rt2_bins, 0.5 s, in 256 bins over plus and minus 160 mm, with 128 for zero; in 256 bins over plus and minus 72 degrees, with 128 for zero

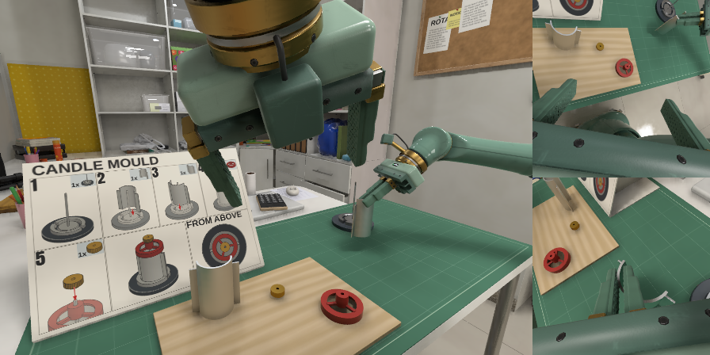R 550 -264 897, 37 68 -64, 88 -48 -1, 8. L 385 130 1053, 35 -53 -77, -51 -80 31, 110. Camera 213 289 1105, 78 -58 -24, -59 -80 0

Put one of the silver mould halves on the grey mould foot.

0 166 55 126 127 128 113 255 128 128 128 128 128 128 0
